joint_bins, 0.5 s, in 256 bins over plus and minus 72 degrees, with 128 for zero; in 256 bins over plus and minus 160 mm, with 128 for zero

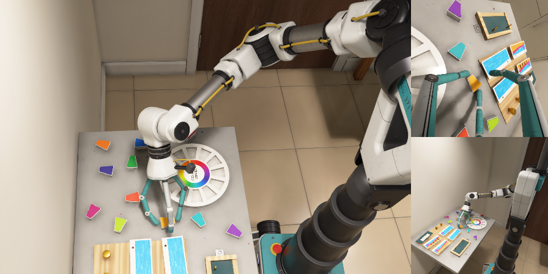R joints 36 34 -60 94 79 -66 0, 486 -4 31, -12 61 -79, 77 56 31, 56, tips 0 -35 199, 30 17 200, -30 17 200. Torso joints 449. Base. Camera 510 485 1251, -9 -53 -84, -100 3 9

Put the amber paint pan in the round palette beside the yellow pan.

128 128 128 128 128 128 128 67 128 132 128 124 126 128 132 126 128 128 128 128 128
